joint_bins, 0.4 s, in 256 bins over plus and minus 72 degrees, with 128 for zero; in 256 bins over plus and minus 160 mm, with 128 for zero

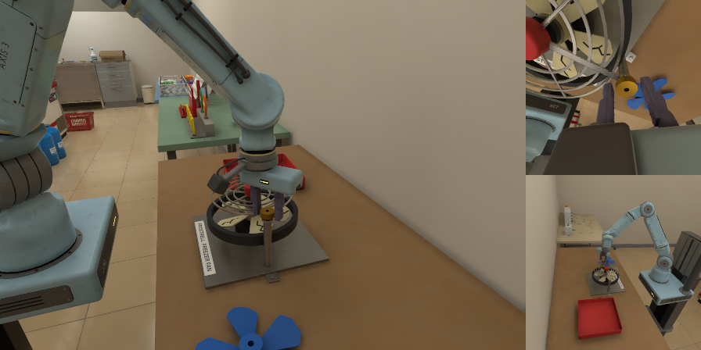R joints 40 30 27 112 -32 49 -56, 497 -154 139, 1 0 -100, 66 -75 0, 35. Torso joints 522. Base. Camera 356 -621 429, 28 87 -41, 95 -31 -2

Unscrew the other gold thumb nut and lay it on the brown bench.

109 127 105 123 145 128 201 124 128 128 128 128
